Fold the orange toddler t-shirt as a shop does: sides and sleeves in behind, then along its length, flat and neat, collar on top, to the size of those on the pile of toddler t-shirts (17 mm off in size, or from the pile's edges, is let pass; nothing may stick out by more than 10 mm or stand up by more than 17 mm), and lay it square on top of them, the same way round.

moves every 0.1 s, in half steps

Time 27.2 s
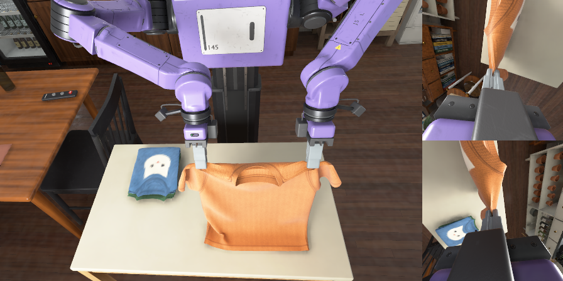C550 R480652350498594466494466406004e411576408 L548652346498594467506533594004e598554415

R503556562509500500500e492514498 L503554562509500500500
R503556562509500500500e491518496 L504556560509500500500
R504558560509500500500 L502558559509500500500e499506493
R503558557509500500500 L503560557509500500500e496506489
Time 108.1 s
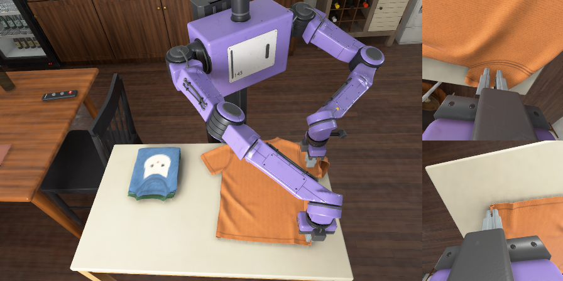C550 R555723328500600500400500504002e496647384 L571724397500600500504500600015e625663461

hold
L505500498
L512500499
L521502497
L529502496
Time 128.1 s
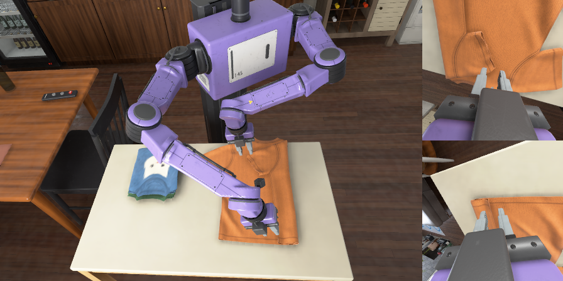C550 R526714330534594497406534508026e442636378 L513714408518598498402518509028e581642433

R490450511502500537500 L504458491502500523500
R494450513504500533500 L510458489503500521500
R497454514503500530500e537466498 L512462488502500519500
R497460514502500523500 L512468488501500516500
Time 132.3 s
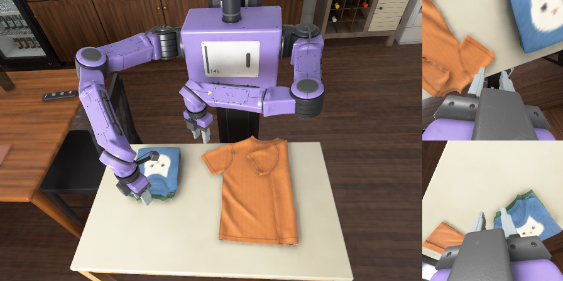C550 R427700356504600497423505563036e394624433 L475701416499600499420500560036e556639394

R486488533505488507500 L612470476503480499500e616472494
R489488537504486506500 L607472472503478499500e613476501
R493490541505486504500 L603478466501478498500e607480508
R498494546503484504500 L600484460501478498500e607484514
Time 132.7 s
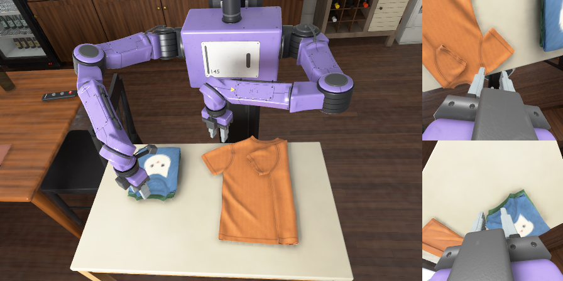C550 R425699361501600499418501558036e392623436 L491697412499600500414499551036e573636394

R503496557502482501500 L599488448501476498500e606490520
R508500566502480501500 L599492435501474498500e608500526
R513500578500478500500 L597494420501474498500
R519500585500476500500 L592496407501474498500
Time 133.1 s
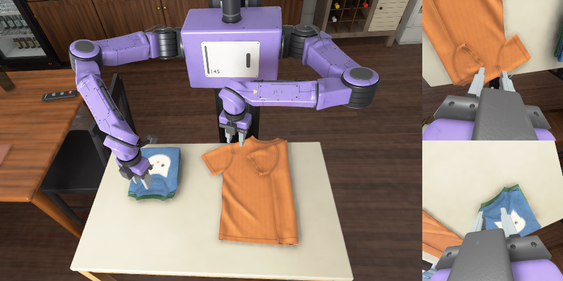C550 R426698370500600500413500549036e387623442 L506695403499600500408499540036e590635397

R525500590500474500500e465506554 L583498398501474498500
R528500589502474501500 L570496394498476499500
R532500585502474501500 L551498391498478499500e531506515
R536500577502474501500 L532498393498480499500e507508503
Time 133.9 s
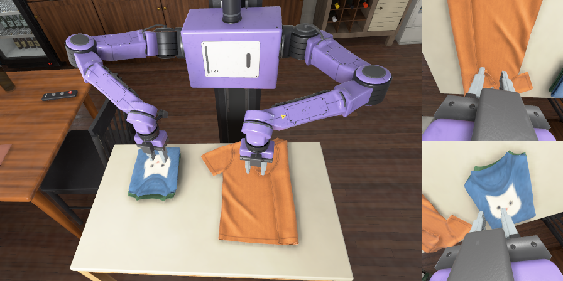C550 R437699394500600499403500524036e381624454 L517695370500600501402500518036e596637399

R577514557502476501500 L446520387498486499500e409518467
R583516554502478501500 L438522390498488499500e399518471
R585520550501484498500 L433526396497490501500e392520474
R586524548501488498500 L430528401497492501500
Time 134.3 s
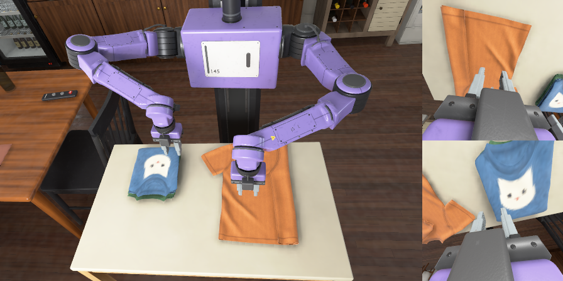C550 R449701402499600500401499512036e383622449 L509698353501600501401500511036e581639395

R587530545 L427534411
R588536543 L425538421
R587542536e556500427 L424544432
R584548532e557508428 L425548439e360536519
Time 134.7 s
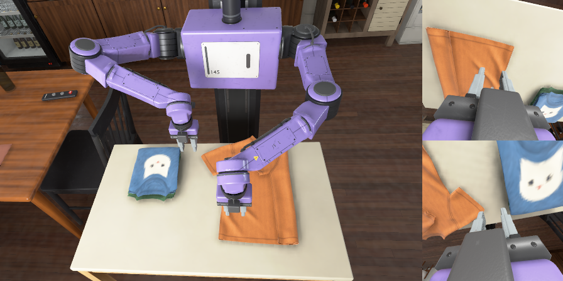C550 R462706409499600500400499509036e390621440 L498704340501600501400500509036e562643393

R575546525e554512435 L432546453
R559540520e548514448 L443540466
R539526512e532510467 L462528482
R522512506e517506484 L478516491
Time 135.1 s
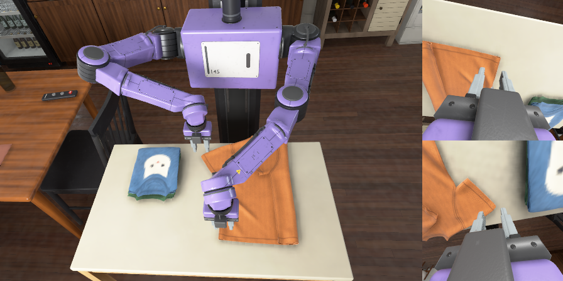C550 R472713412500600500400500509036e398623431 L489710334500600501400500509036e543647398

Re507502495
hold
hold
hold
R500502500
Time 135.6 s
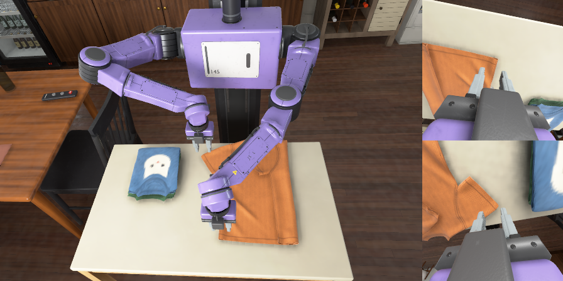C550 R473713412500600500400500509036e399623430 L488711334500600500400500509036e540648399

R500510500e500514500 L500510500e503510499
R500528500e500530500 L500526500e503526499
R500544500e500548500 L500546500e500546500
R500556500e500556500 L500556500e500556500
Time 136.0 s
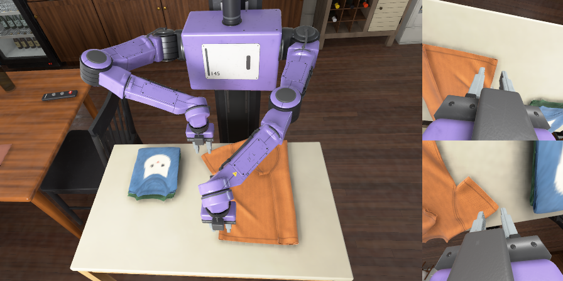C550 R473716413500600500400500509036e399626430 L488714334500600500400500509036e540650399

R500554500e500554500 L500554500e500554500
R500540500e500542500 L500540500e500542500
hold
hold
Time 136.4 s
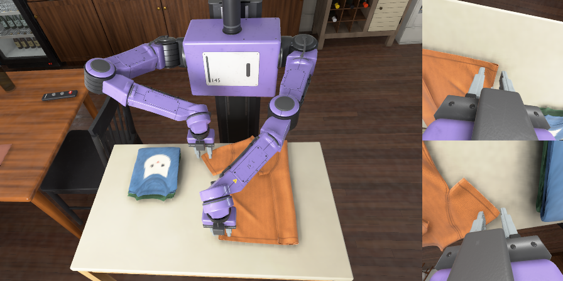C550 R473723412500600500400500509036e398633430 L488721333500600500400500509036e540658399

hold
hold
R500502500 L502504501501500498500
R500504500499500497500 L503508499500500496500
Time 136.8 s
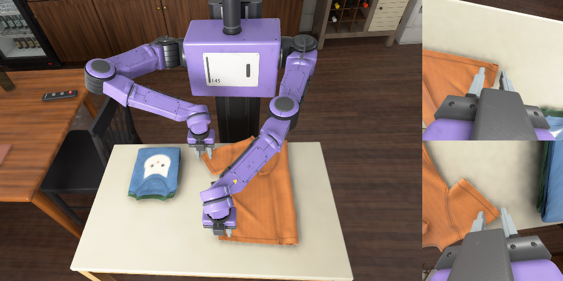C550 R473724412500600500400500509036e398634430 L488721333501600500400500509036e540658399

R500506500498500495500 L504516497
R500510500499500493500 L502520496498500495500
R500512500 L501524498
R501514498 L503524499
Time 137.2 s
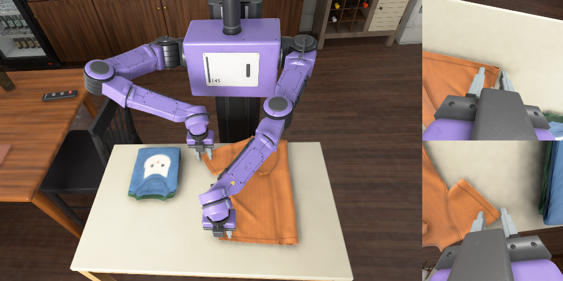C550 R473725412503600500400503509036e397635431 L488724333503600500400503509036e536659401

R501514498 L502522501
R500514500 L503518499
hold
hold
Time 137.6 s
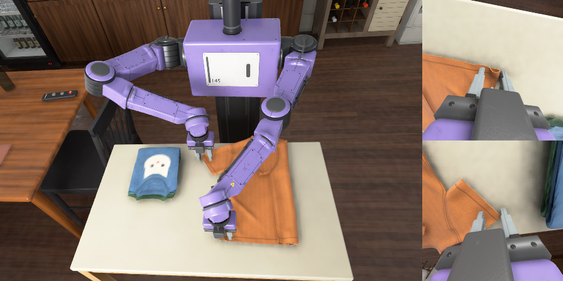C550 R473727412504600500400504509037e397636430 L489727333503600499400503509036e535660401

hold
hold
R500504500500500500490 L500504500500500500491
hold
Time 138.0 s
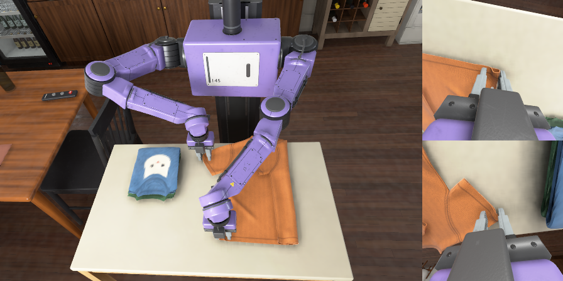C550 R473727412504600499400504509027e397636430 L489727333503600499400504509027e535660402

R500504500500500500497
R500504500502500501490 L497504501502500501497
hold
R498504499502500501509 L497504501
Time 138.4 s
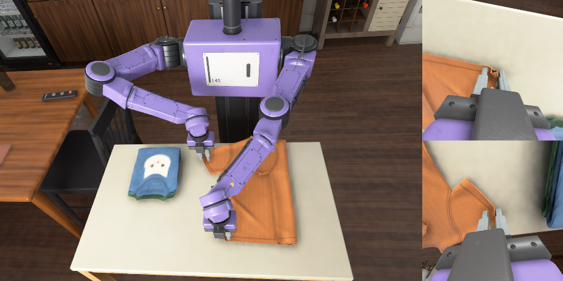C550 R473727412504600500400504509017e397636430 L489727333503600499400504509024e534660402

hold
hold
hold
L498504499500500500503
hold
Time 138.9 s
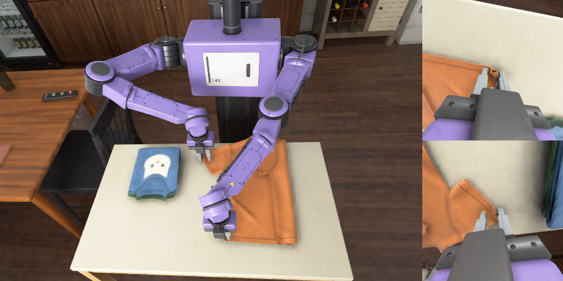C550 R473727412504600500400504509026e397636430 L489727333503600499400503509027e533660402

hold
L500504500500500500497
hold
hold
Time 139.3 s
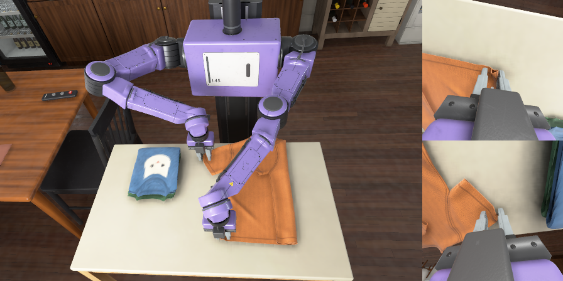C550 R473727412504600500400504509026e397636430 L489727333504600499400504509024e533660402

L500504500502500501500
hold
hold
L498504499500500500503
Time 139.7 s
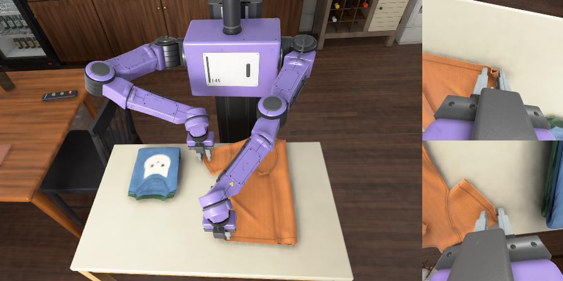C550 R473727412504600500400504509026e397636430 L489727333504600500400504509024e532660403

hold
R498504499499500502500 L500504500500500500497
hold
hold
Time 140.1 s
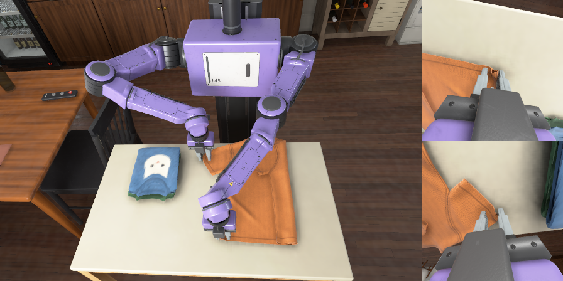C550 R473727412504600500400504509026e397636430 L489727333504600499400504509024e532660403

hold
hold
R500504500500500500490 L500504500502500501490
hold
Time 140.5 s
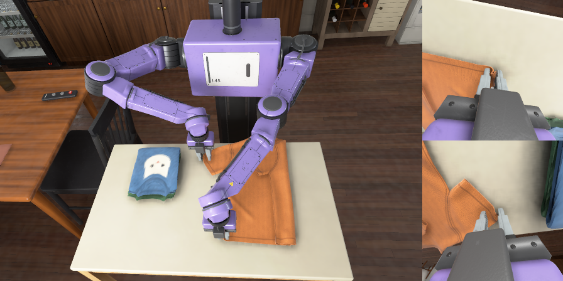C550 R473727412504600499400504509021e397636430 L489727333504600499400504509015e533660403

R498504499500500500492
hold
hold
hold
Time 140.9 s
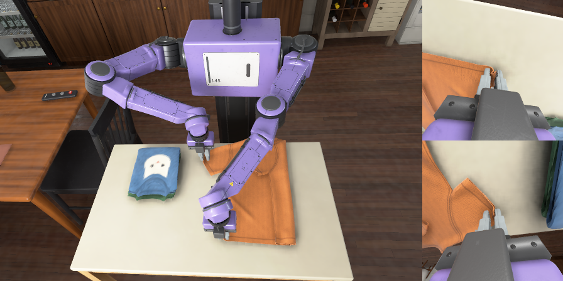C550 R473727412504600499400504509013e397636431 L489727333504600500400504509015e532660403

hold
R498504499502500501493 L498504499500500500493
R498504499502500501493 L498504499500500500493
L498504499500500500495
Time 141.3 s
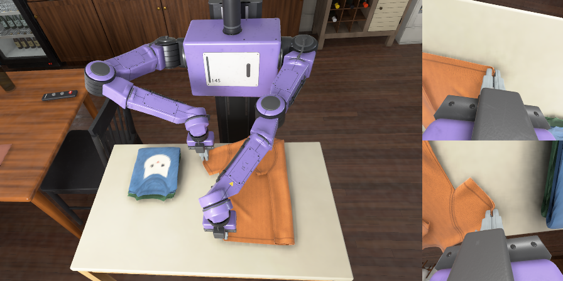C550 R473727412504600500400504509004e397636431 L489727333504600500400504509006e531660403

hold
hold
hold
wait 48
R498500499501500503500 L498500499501500503500e528500489
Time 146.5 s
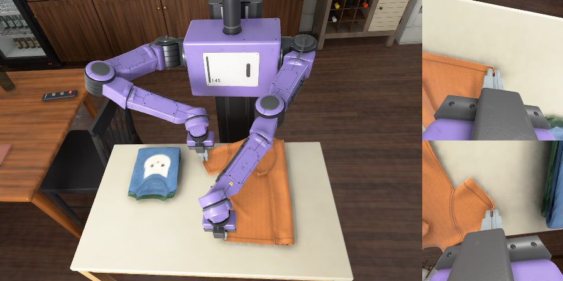C550 R473727412504600500400504509004e397636430 L489727333504600500400504509003e531660404

R498494499500500504500 L498496499500500504500
R498488499501500507500 L498488499501500507500
R500480500501500507500 L500480500501500507500
R501476503 L502474501
